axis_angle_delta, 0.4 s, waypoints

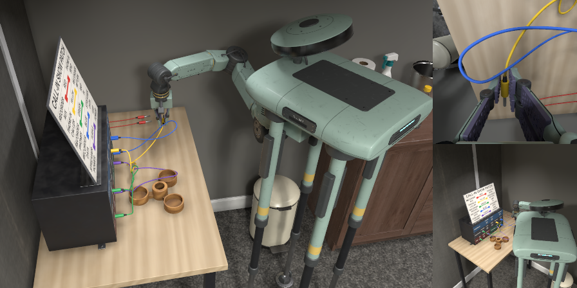R 616 217 143, 13 -10 -99, 62 79 0, 13. Base. Camera -558 1023 1154, 57 -54 -62, -67 -74 3

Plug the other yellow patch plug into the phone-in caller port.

position: 0.7 4.1 5.3; rotation: 0.00 0.01 1.00 39.5; gripper: 0.0
base: 0.0 0.0 0.0
